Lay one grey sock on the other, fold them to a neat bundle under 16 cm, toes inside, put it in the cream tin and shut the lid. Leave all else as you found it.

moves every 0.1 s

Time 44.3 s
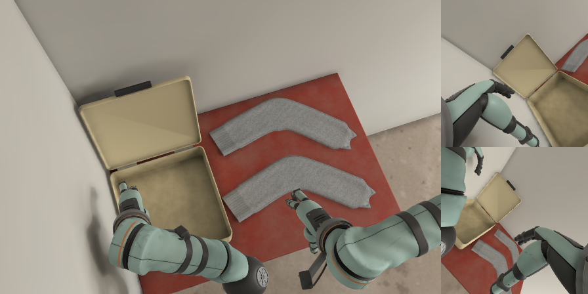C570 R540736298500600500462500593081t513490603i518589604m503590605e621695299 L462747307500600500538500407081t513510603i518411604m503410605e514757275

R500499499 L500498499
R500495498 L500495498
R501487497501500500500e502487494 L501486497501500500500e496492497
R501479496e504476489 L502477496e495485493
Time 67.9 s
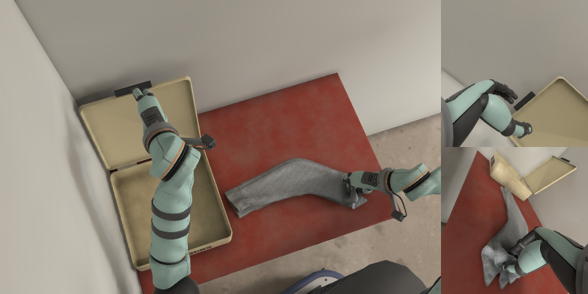C570 R589823339494600503408493539005t513523606i518541605m503540606e686764332 L467736356480591537542542420051t513493604i518429605m504429606e481755267

Rt501514496i499493497m500497498
R498499500500500499500t502524492i498487494m501494496
R492484499500499496500t503530488i497484491m501492495
R485467498500497493500e478485525
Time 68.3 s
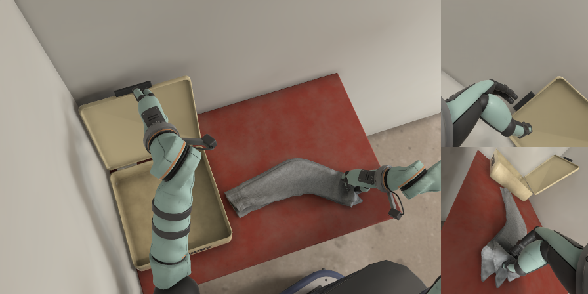C570 R587819340498600503408497538002t513525605i518539605m504540605e683763335 L467736356480591537542542420051t513493604i518429605m504429606e481756266

R479460497500494491500
R477462496500493491500
R485476497500495495500
R495491498
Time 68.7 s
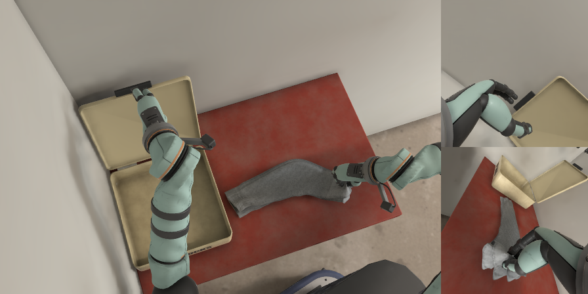C570 R580807339508600503405506531002t513525605i518539605m503540605e671757346 L466736356480591537542542420051t513493604i518429605m504429606e481756267

hold
hold
hold
hold
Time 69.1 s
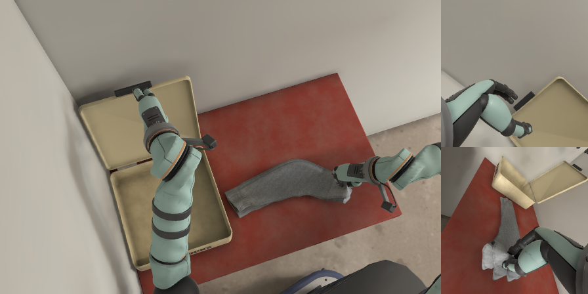C570 R580807339507600503405506531002t513525605i518539605m502540605e671757346 L467736356480591537542542420051t513493604i518429605m504429606e481756266

hold
L500499499
hold
hold
R484488498501494496500
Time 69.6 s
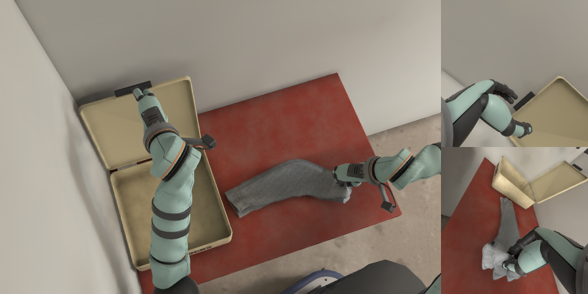C570 R580807339507600503405506531002t513525605i518539605m502540605e671757346 L467736356480591537542542420051t513493604i518429605m504429606e481756266

R467478496501488492500
R458478495501486491500
R456483495502486492500
R456489494503486493500
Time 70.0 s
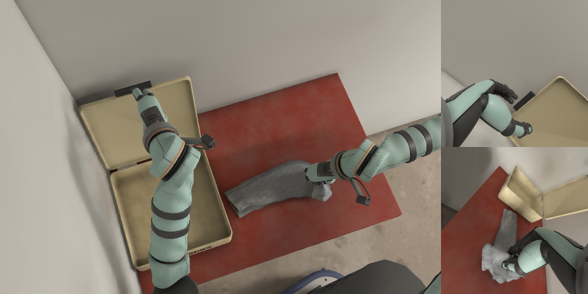C570 R561798338520598509402519509002t514525605i518539605m503540605e648753354 L466737357480591537542542420051t513493604i518429605m504429606e481756267

R456494493503487493500m502492496
R456500494503487493500
R457506494504486493500
R458512494505486493500
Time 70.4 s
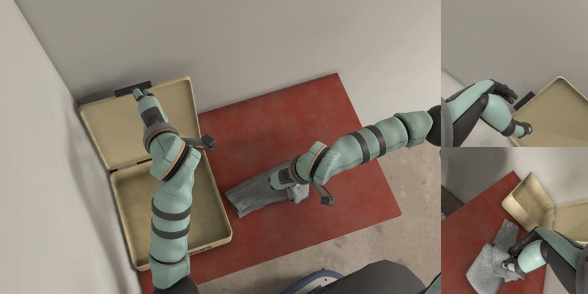C570 R541800335529594519405531490002t514524605i518539604m502539605e623752354 L466736356480591537542542420051t513493604i518429605m504429606e481756266

R461518495505486493500
R469522496505487495500
R477524496505489496500
R483527497504491497500
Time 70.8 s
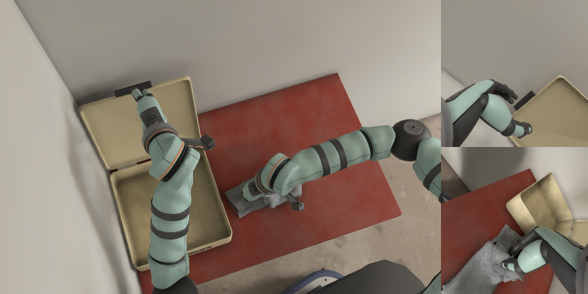C570 R528810334533589531412541476002t515524605i518539604m502538605e605755347 L466736356480591537542542420051t513493604i518429605m504429606e481756266

R487527498503493498500
R493522498502496499500
R499515499
R502508500
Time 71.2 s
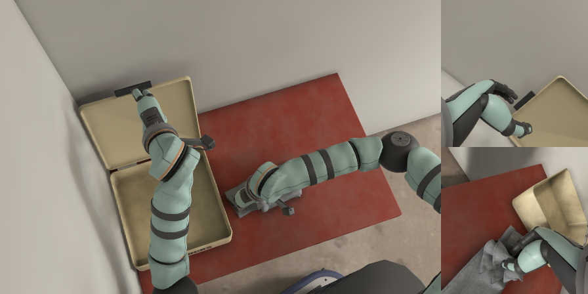C570 R525819334533588534414543472002t515524605i518539604m502538604e600760342 L466736356480591537542542420051t513493604i518429605m504429606e481756266

hold
R502499500
hold
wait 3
R502498500
